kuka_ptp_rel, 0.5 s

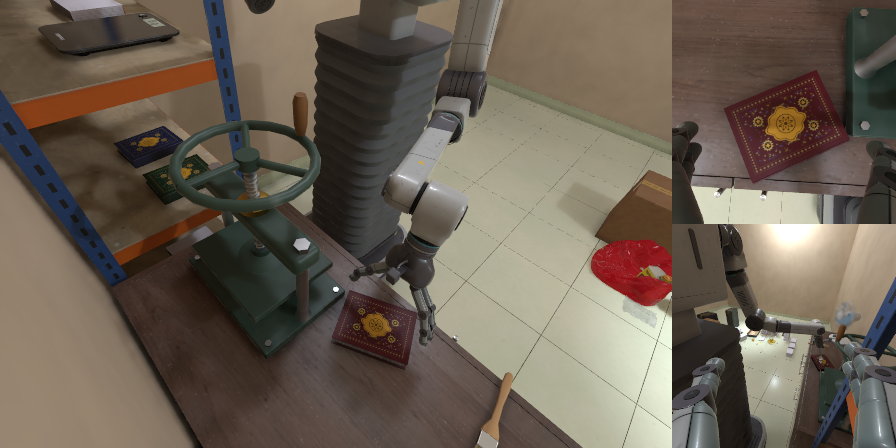R joints 14 35 -5 123 118 -89 30, 376 -108 495, -27 93 -23, 94 30 13, 126, tips 0 -75 146, 12 74 147, -12 74 147. L joints 8 12 16 79 15 -69 72, 505 519 78, 36 2 -93, 1 -100 -2, 126, tips 0 93 134, 12 -92 135, -12 -92 135. Torso joints 431. Camera 838 662 659, -52 -47 -72, -72 69 7

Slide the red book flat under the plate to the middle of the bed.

L: PTP_REL {A1 3.17, A2 10.35, A3 -4.79, A4 -6.80, A5 19.00, A6 -5.00, A7 -32.29}
